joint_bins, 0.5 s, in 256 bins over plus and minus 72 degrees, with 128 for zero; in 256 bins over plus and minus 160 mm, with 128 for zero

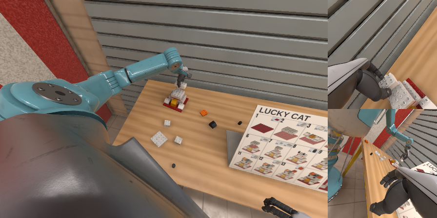R joints 3 57 -14 118 91 -62 -59, 343 -230 80, 3 17 -98, 17 97 17, 60, tips 15 10 125, 21 84 126, 4 85 125. L joints 46 49 -36 94 34 -74 44, 579 369 132, 0 0 -100, -96 -28 0, 15, tips 15 -25 124, 15 -67 125, 7 -44 63. Torso joints 299. Base. Head 45 52. Camera 124 53 587, 44 43 -79, 71 -71 0

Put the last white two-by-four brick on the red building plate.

128 128 128 128 128 128 128 158 128 128 128 128 128 128 128 128 128 126 129 128 128 127 130 130 2 128 128 128 128 128 128 128 128 128 128 128 128 128 128 128
